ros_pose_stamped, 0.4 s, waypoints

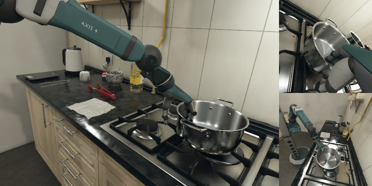R 192 -707 121, 0 0 -100, 17 -99 0, 48, tips 15 15 125, 21 78 125, 4 78 125. Camera -336 -561 402, 94 -3 -34, -1 -100 6
pose: {position: {x: 0.1916, y: -0.7069, z: 0.1214}, orientation: {x: 0.997, y: 0.083, z: -0.001, w: 0.002}}
gripper: {position: 0.0484}
thumb: {thumb_x: 0.0153, thumb_y: 0.0146, thumb_z: 0.1246}
index: {index_x: 0.0211, index_y: 0.0782, index_z: 0.1253}
middle: {middle_x: 0.0042, middle_y: 0.0779, middle_z: 0.1251}

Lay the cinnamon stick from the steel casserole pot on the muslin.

pose: {position: {x: 0.1871, y: -0.7386, z: 0.1693}, orientation: {x: 0.992, y: 0.119, z: -0.031, w: 0.022}}
gripper: {position: 0.0497}
thumb: {thumb_x: 0.0152, thumb_y: 0.0146, thumb_z: 0.1245}
index: {index_x: 0.0211, index_y: 0.0791, index_z: 0.1254}
middle: {middle_x: 0.0042, middle_y: 0.0790, middle_z: 0.1251}
